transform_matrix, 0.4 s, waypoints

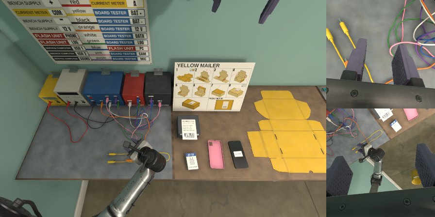R 613 24 643, 0 0 -100, 0 -100 0, 94. L 319 245 114, 15 83 -54, 99 -17 0, 40. Base. Camera 219 28 823, 43 21 -88, 43 -90 0
right matrix: 1.000 0.000 -0.001 0.613 0.000 -1.000 0.000 0.024 -0.001 0.000 -1.000 0.643; gripper: 0.094
left matrix: 0.093 0.985 0.145 0.319 0.529 -0.172 0.831 0.245 0.843 0.000 -0.537 0.114; gripper: 0.040
base: 0.000 0.000 0.000

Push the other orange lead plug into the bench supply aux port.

right matrix: 1.000 0.000 0.000 0.613 0.000 -1.000 0.000 0.025 0.000 0.000 -1.000 0.643
left matrix: -0.025 0.999 -0.041 0.268 0.531 0.048 0.846 0.242 0.847 -0.001 -0.532 0.066
